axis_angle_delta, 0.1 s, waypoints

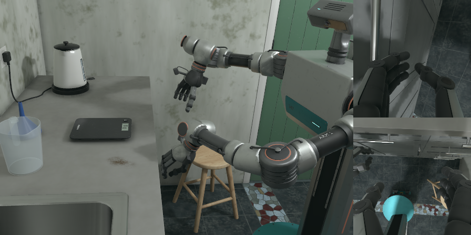R 524 -271 202, 32 -1 -95, -4 -100 0, 110, tips 0 -65 145, 23 63 147, 0 63 147, -23 62 147. L 636 -66 0, 44 -25 -86, -89 4 -46, 9, tips 0 14 145, 23 -13 147, 0 -13 146, -23 -13 147. Base. Camera 920 964 736, -26 -87 -42, -96 26 4

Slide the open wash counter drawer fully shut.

right position: 0.0 0.0 0.0; rotation: -0.38 -0.92 0.08 0.1; gripper: 11.0; thumb: 0.0 0.0 0.0; index: 0.0 0.0 0.0; middle: 0.0 0.0 -0.1; ring: 0.0 0.0 0.0
left position: -3.7 1.0 0.9; rotation: -0.66 0.35 -0.67 0.6; gripper: 3.5; thumb: 0.0 1.5 0.0; index: 0.0 -1.5 0.0; middle: 0.0 -1.5 0.0; ring: 0.0 -1.5 0.0
base: -0.1 0.0 0.0
